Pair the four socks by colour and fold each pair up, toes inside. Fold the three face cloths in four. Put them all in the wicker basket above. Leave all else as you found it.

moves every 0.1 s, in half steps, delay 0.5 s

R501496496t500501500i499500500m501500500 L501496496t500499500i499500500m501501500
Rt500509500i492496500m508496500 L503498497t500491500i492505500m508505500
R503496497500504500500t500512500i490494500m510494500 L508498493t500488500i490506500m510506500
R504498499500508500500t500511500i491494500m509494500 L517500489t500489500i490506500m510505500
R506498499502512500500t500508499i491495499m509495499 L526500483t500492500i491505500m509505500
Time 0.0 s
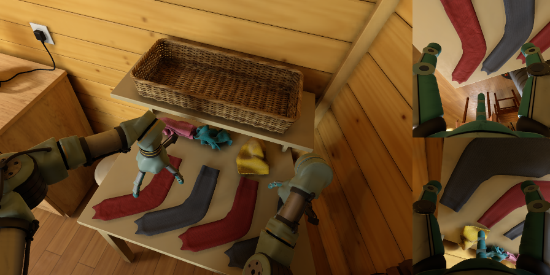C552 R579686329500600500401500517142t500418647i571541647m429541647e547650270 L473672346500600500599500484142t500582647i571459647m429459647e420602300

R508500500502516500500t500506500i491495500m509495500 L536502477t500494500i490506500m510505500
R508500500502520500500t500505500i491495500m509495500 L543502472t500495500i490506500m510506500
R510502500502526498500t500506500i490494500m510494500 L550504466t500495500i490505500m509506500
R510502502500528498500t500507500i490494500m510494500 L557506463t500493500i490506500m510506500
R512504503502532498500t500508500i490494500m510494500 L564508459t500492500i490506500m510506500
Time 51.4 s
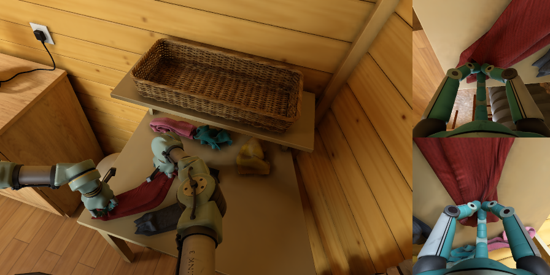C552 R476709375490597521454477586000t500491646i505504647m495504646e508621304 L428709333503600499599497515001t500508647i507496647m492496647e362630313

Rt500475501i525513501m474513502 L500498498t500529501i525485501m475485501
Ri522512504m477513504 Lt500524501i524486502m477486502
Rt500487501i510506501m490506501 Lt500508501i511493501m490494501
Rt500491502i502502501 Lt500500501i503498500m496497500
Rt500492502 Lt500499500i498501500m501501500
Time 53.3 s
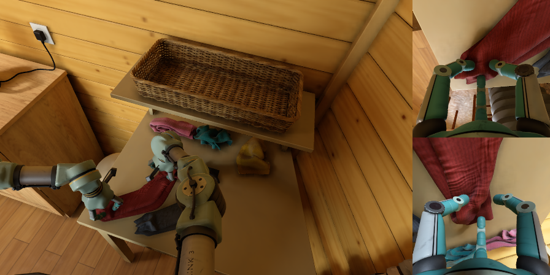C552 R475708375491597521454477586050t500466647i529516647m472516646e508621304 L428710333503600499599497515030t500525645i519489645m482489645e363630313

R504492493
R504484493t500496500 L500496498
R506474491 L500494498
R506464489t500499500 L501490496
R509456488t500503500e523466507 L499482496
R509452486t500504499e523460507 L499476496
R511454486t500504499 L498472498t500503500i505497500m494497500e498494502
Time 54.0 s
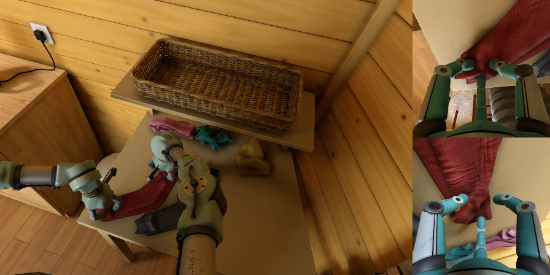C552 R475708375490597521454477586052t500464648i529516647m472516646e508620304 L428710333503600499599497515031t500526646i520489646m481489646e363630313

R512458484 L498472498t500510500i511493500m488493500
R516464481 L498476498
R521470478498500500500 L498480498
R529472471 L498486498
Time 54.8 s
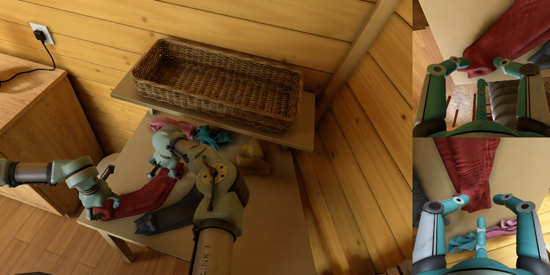C552 R478697371490597522454476586050t500467646i529516647m472516646e518608305 L428705333503600499599497515052t500535646i529483646m471483646e361628313

R569476445495500497500e564466477 L487496495503500497500
R574478440493500496500 L487496495503500497500
R579478439493500494500 L489496496503500497500
R581480436493500494500 L490496498
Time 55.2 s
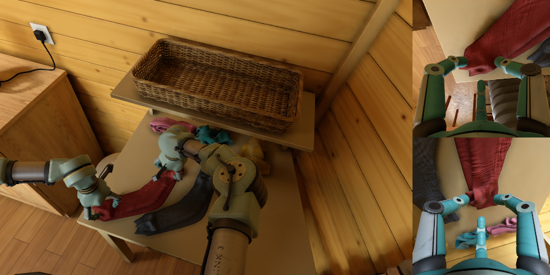C552 R485693366491598520454478586050t500467646i529516647m472516646e526603304 L427703333504600500599496515056t500536646i531482646m469482646e360627313

R583480436493500494500
R584480434493500496500 L497496497
R582480434493500496500e574494451
R581482436493500494500e568496451
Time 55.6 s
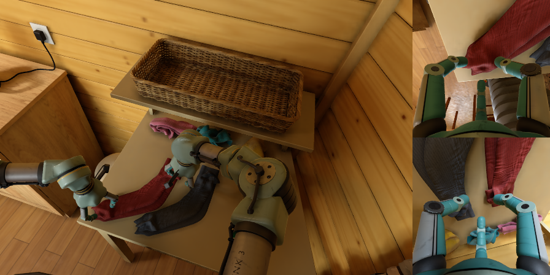C552 R496689357493598517453482587050t500467646i529516647m472516646e537597300 L425703332506600501599494515056t500536646i531482646m469482646e357627311

R579484439493500494500
R575484445493500494500
R571486446493500496500
R564488450493500496500 L500498500
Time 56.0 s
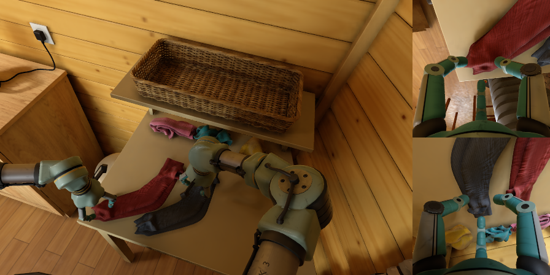C552 R510687347496599513453487587050t500467646i529516647m472516646e549592293 L424703332506600501599494515056t500536646i531482646m469482646e355627311

R557488453495500497500e539504461
R547488461495500497500e534510464
R540490468497500497500e529516469
R530494476497500497500
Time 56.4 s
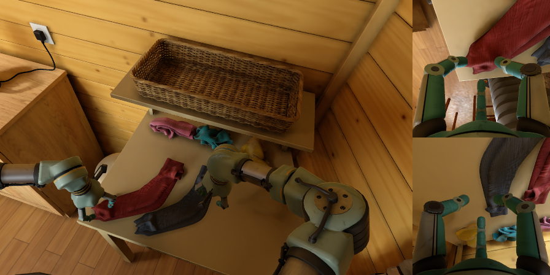C552 R523684337499600509453491588050t500467646i529516647m472516646e561590285 L424703332506600501599494515056t500536646i531482646m469482646e355627310

R520496484
R510496490
hold
hold
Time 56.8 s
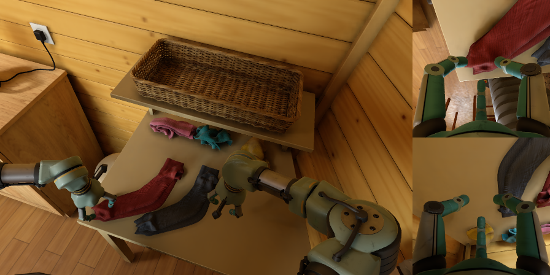C552 R532683330500600506452495588050t500467646i529516647m472516646e568589277 L424703332506600501599494515056t500536646i531482646m469482646e355627311

hold
R498498498
hold
hold
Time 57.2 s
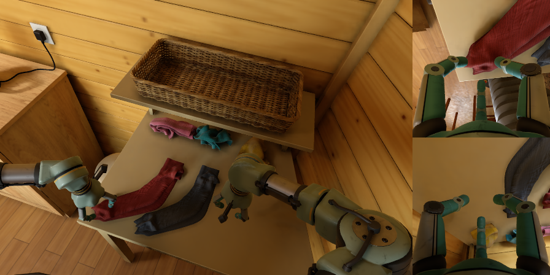C552 R536682328501600505452496588050t500467646i529516647m472516646e571591274 L424703332506600501599494515056t500536646i531482646m469482646e355627310

hold
R500498498
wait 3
L498500498t500503500i503499500m497498500
R498498498 L498502498
L498506498
L498510498
L498512498
L498516498
L498518498
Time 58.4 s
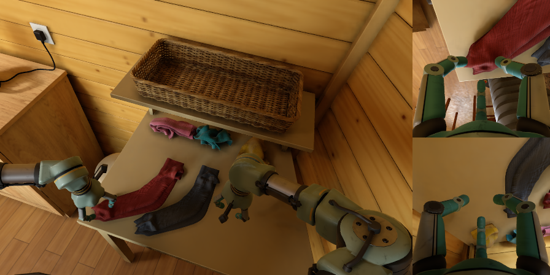C552 R536682328501600505452496588050t500467646i529516647m472516646e572591273 L424703332506600501599494515058t500537646i532481646m468481646e355627310

L498520498
L498518498
L498518498
L498516498
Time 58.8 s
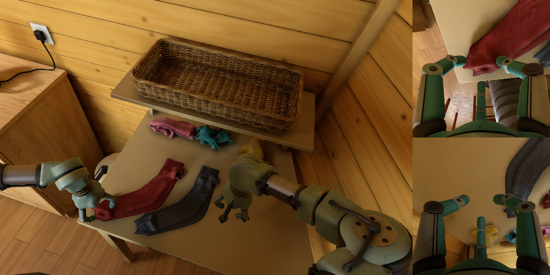C552 R536683328501600505452496588050t500467646i529516647m472516646e572591273 L424705332506600502599494515062t500539646i534481646m466481646e355628310

L498514498
L498510498
L498506500
hold
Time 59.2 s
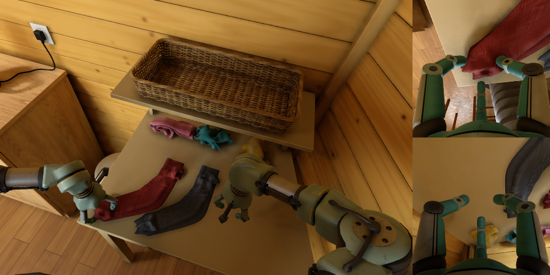C552 R536683328501600505452496588050t500467646i529516647m472516646e572591273 L424708332506600501599494515062t500539646i534481646m466481646e356630310

hold
hold
Lt500496501i496502501m504502501
hold
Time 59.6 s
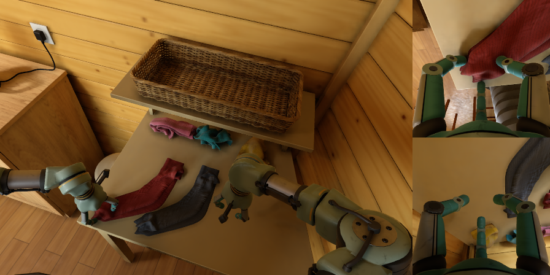C552 R536683328501600505452496588050t500467646i529516647m472516646e572591273 L424711332506600501599494515062t500539646i534481646m466480646e356631309

Lt500495500i496502500
Lt500494500i495503500m505502500
Lt500494500i495503500m505502500
L498504498t500494500i495503500m505503500
Lt500494500i495503500
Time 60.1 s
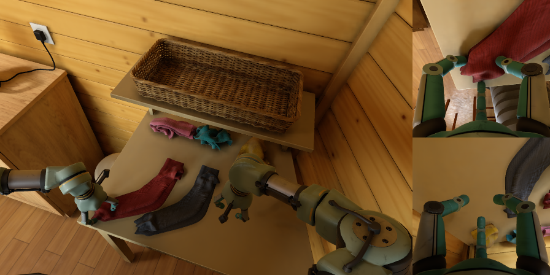C552 R536683328501600505452496588050t500467646i529516647m472516646e572591273 L424711332506600501599494515060t500537647i533481647m466481646e357631309

L498504498t500494500i495503500m504503500
Lt500494500i495503500m504503500
Lt500494500i495503500m504503500
Lt500494500i495503500m504502500
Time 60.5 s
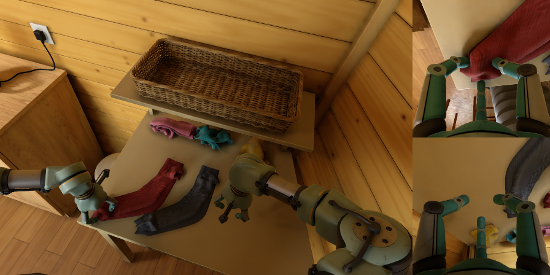C552 R536683328501600505452496588050t500467646i529516647m472516646e572591273 L424711332506600501599494515050t500531647i528484647m469482647e357631309

Lt500494500i495503500m504502500
L497504497500500500500t500494499i495503499m504502500
Lt500499499i495503499m504502500
Li495503500m504502500
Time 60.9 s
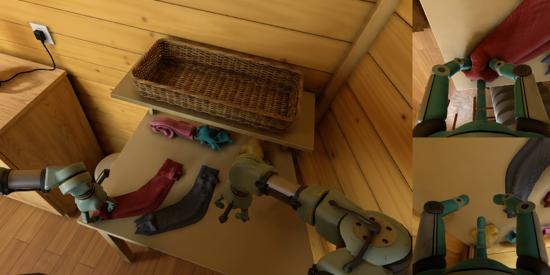C552 R536683328501600505452496588050t500467646i529516647m472516646e572591273 L424711332506600501599493515038t500525647i523487647m474485647e356631309

Lm504502500
Li496503500m504502500
Lt500501500i495503499m504502500
Li495503499m504502500
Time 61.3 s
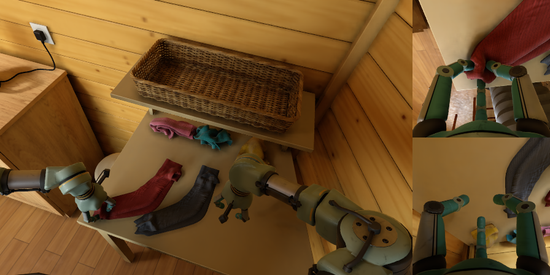C552 R536683328501600505452496588050t500467646i529516647m472516646e572591273 L424711332507600502599493515027t500519647i517490647m478487647e356631309

Li495503500m504502500
Lt500501501i495502500m504502500
Li495503500m504502500
Li494503500m505503500
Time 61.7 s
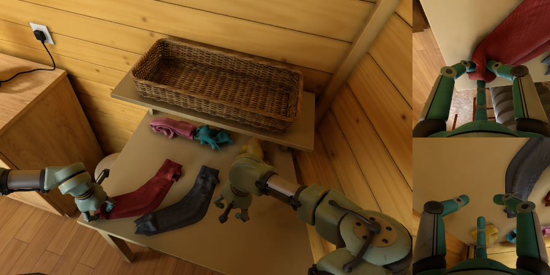C552 R536682328501600505452496588050t500467646i529516647m472516646e572591273 L424711332507600502599493515022t500520646i514492647m482490647e356631309

Li494503499
Li493504499m506503499
Li493504499m507503499
Li497501499m507503499
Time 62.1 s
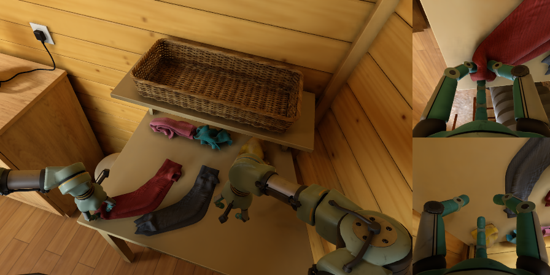C552 R536682328501600505452496588050t500467646i529516647m472516646e572591273 L424711332507600502599493515017t500521646i510495647m485491647e356631309

Lt500493497i489506493m511505494
Lt500479490i472515478m527514481
Lt500468481i461521461m538521465
Lt500468478i458522454m541521459
Lt500469479i459522455
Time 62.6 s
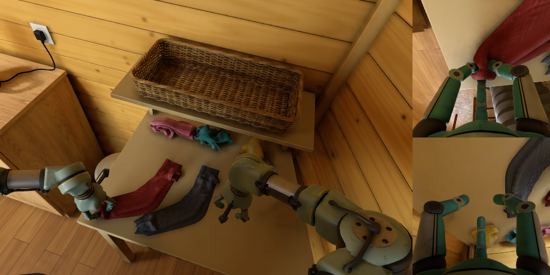C552 R536682328501600505452496588050t500467646i529516647m472516646e572591273 L423710332507600502599493515014t500522647i507497649m486493648e356631309

Lm540520460
hold
hold
L501502496
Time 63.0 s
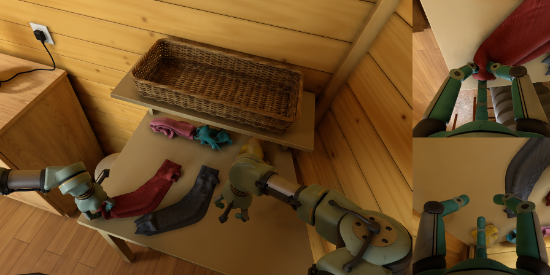C552 R536683328501600505452496588050t500467646i529516647m472516646e572591273 L424711332507600502599493515007t500516645i506499647m488496647e356631309

L503502497
L505502497
L504502499
L506502499
L506502499
L508502500
L508502500
L508502500
L506502499
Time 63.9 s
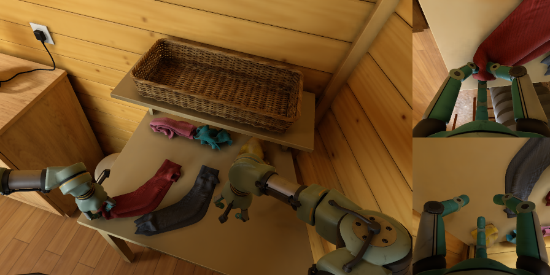C552 R536682328501600505452496588050t500467646i529516647m472516646e572591273 L424711332507600502599493515007t500516645i506499647m488496646e357631309

L506502499
hold
L504502499
hold
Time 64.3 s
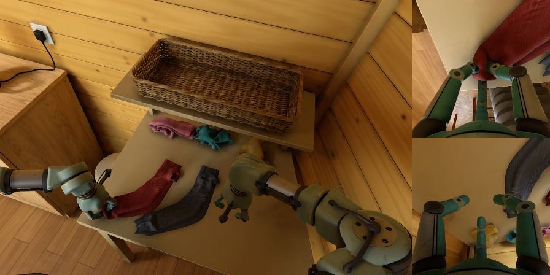C552 R536682328501600505452496588050t500467646i529516647m472516646e572591273 L425711333507600502599493515007t500516645i506499647m488496646e358631310

hold
hold
hold
L500500498
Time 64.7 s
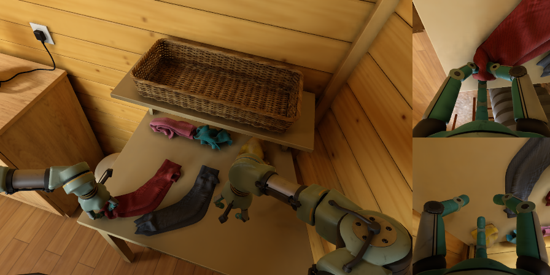C552 R536682328501600505452496588050t500467646i529516647m472516646e572591273 L426711333507600502599493515007t500516645i506499647m488496646e359632310

L502494498
L506484499
L510472500
L512464501
L514460501
L518460502
L522460503500500502500
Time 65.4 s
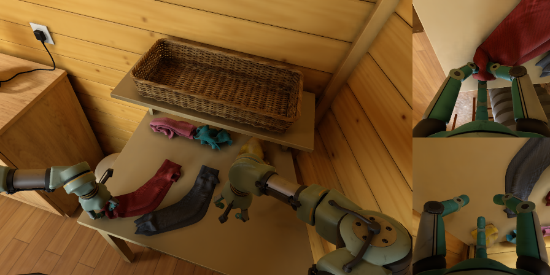C552 R536683328501600505452496588050t500467646i529516647m472516646e572591273 L427711333507600502599493515007t500516645i506499647m488496646e359632310

L530462504499498504500
L535462508499496506500
L539466508499494506500
L541466509498494508500
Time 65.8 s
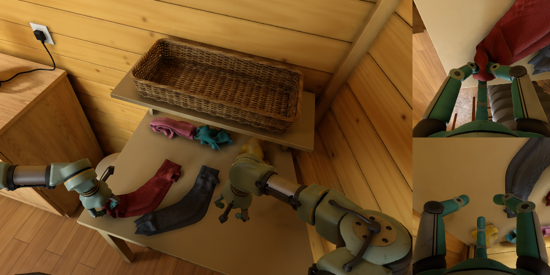C552 R536683328501600505452496588050t500467646i529516647m472516646e572591273 L429706333507600502599493515007t500516645i506499647m488497646e360629312

L536472506498494508500
L528476504499494506500
L518486502
hold
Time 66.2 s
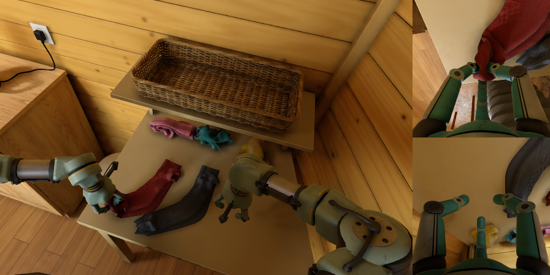C552 R536682328501600505452496588050t500467646i529516647m472516646e572591273 L433700334505600501599495515007t500516645i506499647m488497646e364626315

hold
L498496498
hold
hold
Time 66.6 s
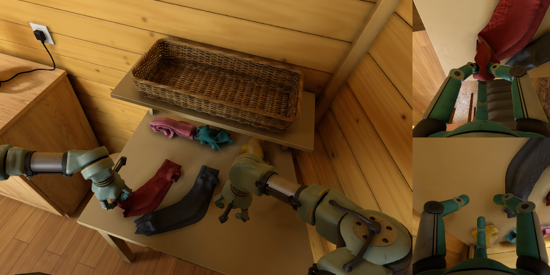C552 R536683328501600505452496588050t500467646i529516647m472516646e572591273 L439696336501600500598499519007t500516645i506499647m488497646e372623318

hold
hold
L496498499
hold
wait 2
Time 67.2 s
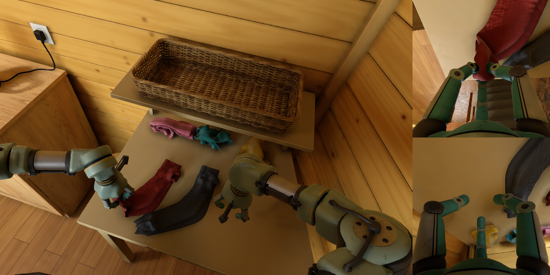C552 R536683328501600505452496588050t500467646i529516647m472516646e572591273 L441695336500600500598500520007t500516645i506499647m489497646e373622319

hold
L500498500500498500500
L504498501
L511496504500496500500
L519496508500494500500
L524494511500490500500
L530496513500488500500
L532496513500488500500
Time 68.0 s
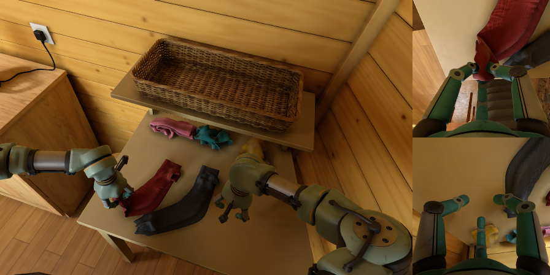C552 R536683328501600505452496588050t500467646i529516647m472516646e572591273 L440695336500600500598500520007t500516645i506499647m489497646e373622319

L534496515500488500500
L532496515500488500500
L532496515500488500500
L530498515500488500500
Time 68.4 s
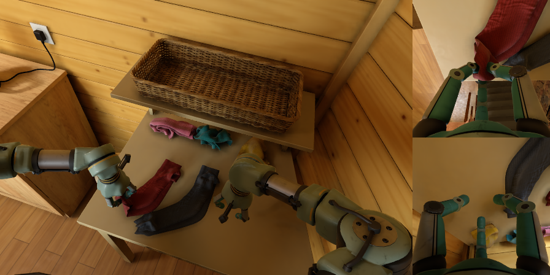C552 R536683328501600505452496588050t500467646i529516647m472516646e572591273 L443695337500600500597500523007t500516645i506499647m489497646e376622319

L530502515500486498500
L529508517502486498500
L532514515502486498500m540520461
L529516517502486500500
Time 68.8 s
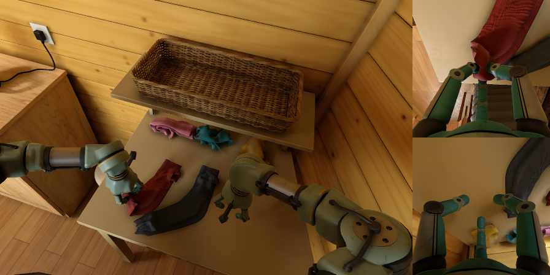C552 R536683328501600505452496588050t500467646i529516647m472516646e572591273 L449695340500600500596500530007t500516645i506499647m489497646e382623320

L529518517500486500500
L525520516500488500500
L522520511500490498500
L517518508
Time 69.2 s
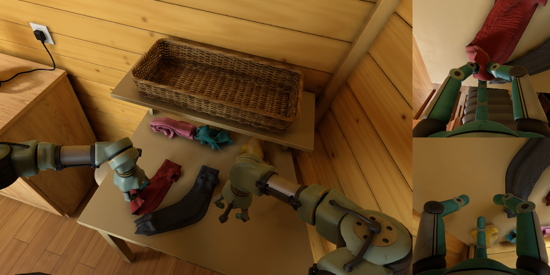C552 R536683328501600505452496588050t500467646i529516647m472516646e572591273 L454695343500600500593500537007t500516645i507499647m489497646e388623320

L511518506
L509518506500498500500
L509520506500498500500
L509520504
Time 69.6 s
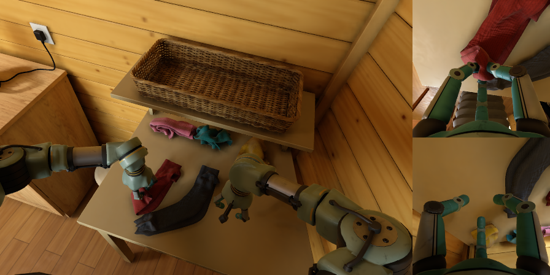C552 R536683328501600505452496588050t500467646i529516647m472516646e572591273 L459698346500600500590500544007t500516645i507499647m489497646e395625320

L507518504500498500500
L505516503
L503514503
L502510502
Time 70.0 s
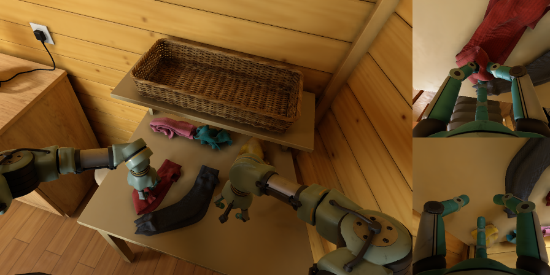C552 R536683328501600505452496588050t500467646i529516647m472516646e572591273 L462702348500600500589500546007t500516645i507499647m489497646e399628319

L502506500
hold
L500500498
hold
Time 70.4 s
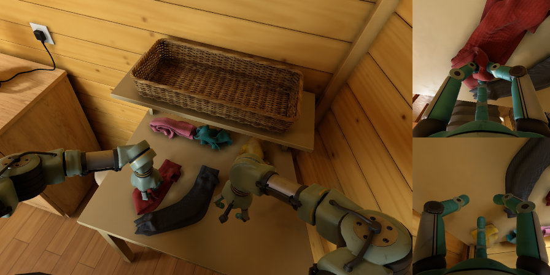C552 R536683328501600505452496588050t500467646i529516647m472516646e572591273 L463706349500600500588500547007t500516645i507499647m489497646e402629318

hold
hold
Lt500473482i461519461m537518465
Lt500489493i481508483m519508485
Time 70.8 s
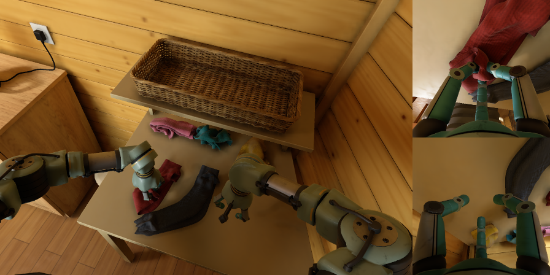C552 R536683328501600505452496588050t500467646i529516647m472516646e572591273 L464707349500600500588500547007t500516645i507499647m489497646e403630317

Lt500511500i511490497m492492498
Lt500520502i525483500m479485501
L497498497t500522503i527481501m476484502
Lm482489502
Lt500504500i507495500m493496500
Lt500499500i501500500m499500500
Li498501500m501501500
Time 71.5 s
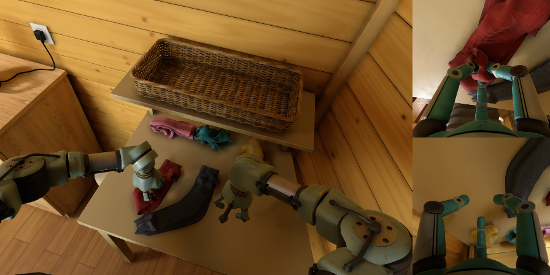C552 R536683328501600505452496588050t500467646i529516647m472516646e572591273 L464708349500600500588500547010t500518644i509498645m489495645e404630317

hold
hold
hold
hold
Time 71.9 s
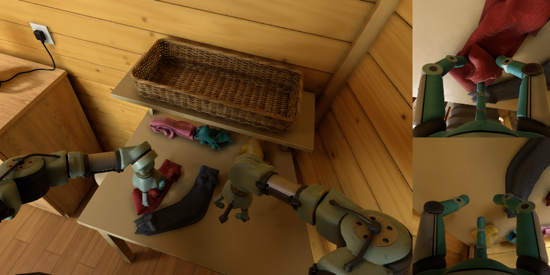C552 R536683328501600505452496588050t500467646i529516647m472516646e572591273 L464708349500600500588500547062t500539647i534480646m467480647e403631317

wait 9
L498496498
L498494498
L498488498
L498482498
L497474497
L497470497
L497466497e497490505
L498464498
L498462498
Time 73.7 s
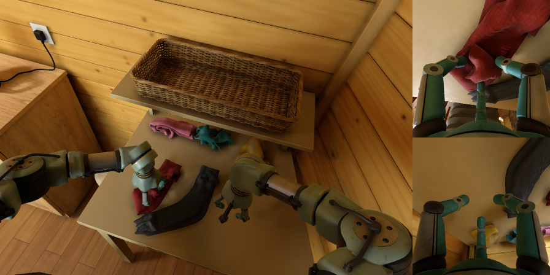C552 R536683328501600505452496588050t500467646i529516647m472516646e572591273 L464707349500600500588500547059t500537647i532481646m467481647e403630318

L498460500
L498460500
L496464499
L497468497
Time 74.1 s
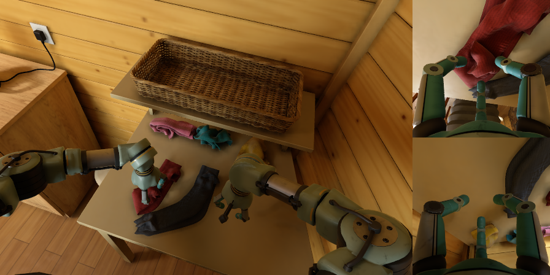C552 R536683328501600505452496588050t500467646i529516647m472516646e572591273 L464703349500600500588500547059t500537647i532481646m468481647e402628319

L495470497
L490472498
L484472499
L480472498
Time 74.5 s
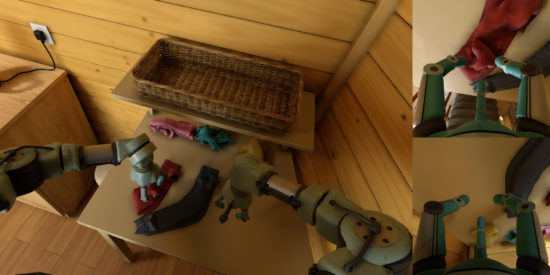C552 R536683328501600505452496588050t500467646i529516647m472516646e572591273 L464697349500600500588500547059t500537647i532481646m468481647e401625320

L478474499
L480478498
L484484499
L488488497
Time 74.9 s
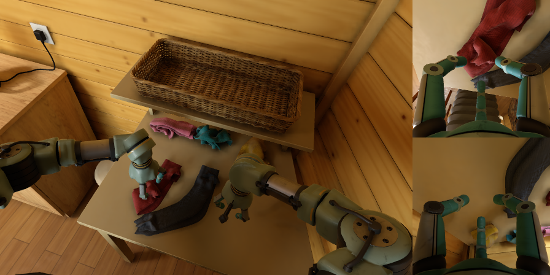C552 R536683328501600505452496588050t500467646i529516647m472516646e572591273 L464693349500600500588500547059t500537647i532481646m468481647e400622321

L492492498
hold
hold
hold
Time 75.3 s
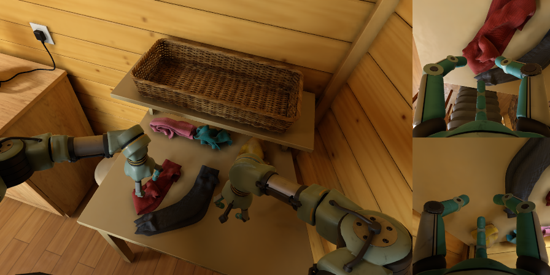C552 R536683328501600505452496588050t500467646i529516647m472516646e572591273 L461689349500600500588500547059t500537647i532481646m468481647e396620322

L497498497
R495496495 L493498494500498500500 B502500498
R489496494 L488498489 B505500496
R483498492500498500500 L483498484500496500500 B507500494
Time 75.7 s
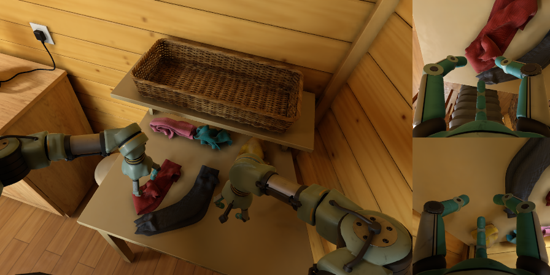C552 R536683328501600505452496588050t500467646i529516647m472516646e572591273 L459687349500600500588500547059t500537647i532481646m468481647e395619322

R477500491500496500500 L476498480500496500500 B509499492
R474498488500494500500 L469498475500494500500 B511499490
R469496483500494498500 L466496470500494500500 B513499488
R467496483500494498500 L462498465500494500500 B515499487
R461496481500494500500 L459498464500494500500 B516499487
R463498482500492500500 L455498462500494500500 B516499486
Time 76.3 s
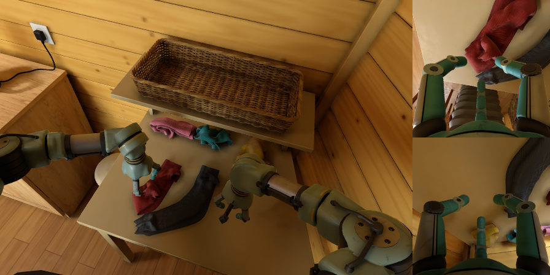C552 R536682328501600505453496588050t500467646i529516647m472516646e572591274 L460687349500600500588500547059t500537647i532481646m468481647e395619324

R461498481500492500500 L455498462500492500500 B516499486
R461496479500492500500 L455496460 B516498486
R463496482500494500500 L459498463500494500500 B515498486
R465496482500494500500 L460498467500494500500 B514499487
